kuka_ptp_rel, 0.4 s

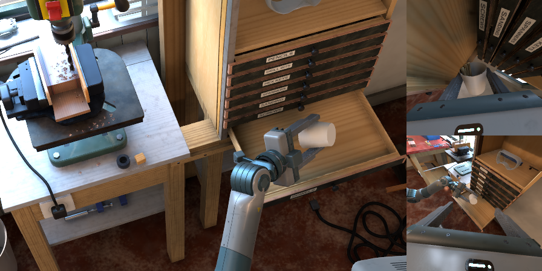R joints 3 75 40 132 -72 81 1, 447 -379 398, 57 52 -64, 68 -74 1, 128. L joints 24 -9 -29 98 -139 59 94, 628 -225 127, 41 -86 -31, 63 2 78, 67. Torso joints 690. Camera -92 366 1519, 49 -20 -85, -34 -94 2

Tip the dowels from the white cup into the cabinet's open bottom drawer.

R: PTP_REL {A1 0.06, A2 0.10, A3 0.01, A4 -0.05, A5 0.09, A6 -0.01, A7 0.03}
L: PTP_REL {A1 0.64, A2 0.98, A3 -0.97, A4 0.40, A5 1.15, A6 -1.42, A7 21.40}
L: GRIP(65.8)
